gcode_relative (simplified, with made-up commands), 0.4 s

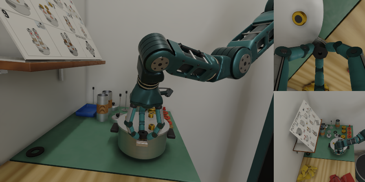R 558 184 124, 1 0 -100, -10 99 0, 25, tips 0 -20 151, 20 11 152, -18 10 151. Base. Camera 576 568 341, 2 -97 -22, -100 -4 7

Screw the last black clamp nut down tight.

G91 G1 X-0.6 Y-0.1 Z-0.3 A-0.1 B0.2 C11.1 S31.6
M100 (thumb) 0.0 -5.2 1.3
M100 (index) 7.6 3.9 2.5
M100 (middle) -6.6 3.4 2.2
